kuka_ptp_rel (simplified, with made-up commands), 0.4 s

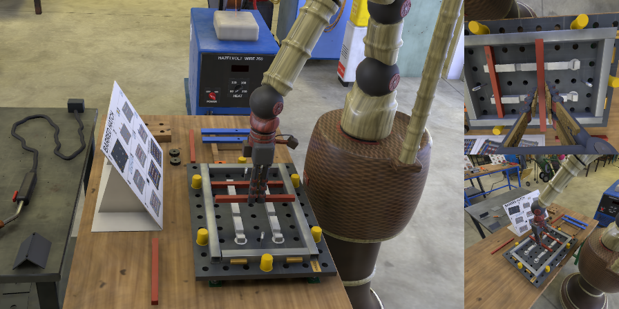R joints -35 8 36 101 -1 36 36, 432 278 124, 0 -2 -100, 1 100 -2, 15. Torso joints 290. Base. Camera 694 1384 933, -14 -84 -52, -99 12 7

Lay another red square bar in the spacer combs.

PTP_REL {A1 -0.99, A2 1.37, A3 0.52, A4 -0.79, A5 0.07, A6 -1.14, A7 0.94}
GRIP(0.0)
